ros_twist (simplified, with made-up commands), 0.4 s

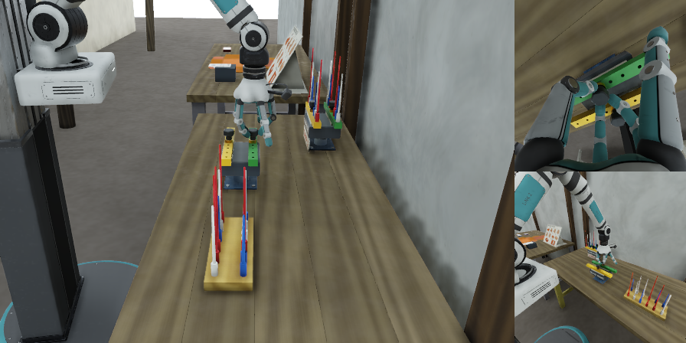R 555 -133 154, 0 0 -100, -100 8 0, 25, tips 0 -20 146, 97 -32 142, 12 17 146, -12 17 147, -93 -30 143. Base. Camera 361 -1269 561, 16 89 -42, 98 -17 2

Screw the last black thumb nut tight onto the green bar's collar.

twist: {linear: {x: -0.001, y: -0.001, z: 0.001}, angular: {x: 0.00, y: 0.00, z: 1.26}}
gripper: {position: 0.029}
thumb: {thumb_x: 0.000, thumb_y: -0.009, thumb_z: 0.002}
index: {index_x: 0.000, index_y: 0.000, index_z: 0.000}
middle: {middle_x: 0.005, middle_y: 0.007, middle_z: 0.002}
ring: {ring_x: -0.007, ring_y: 0.010, ring_z: 0.002}
little: {little_x: 0.000, little_y: 0.000, little_z: 0.000}
cmd_vel: {linear: {x: 0.000, y: 0.000}, angular: {z: 0.000}}
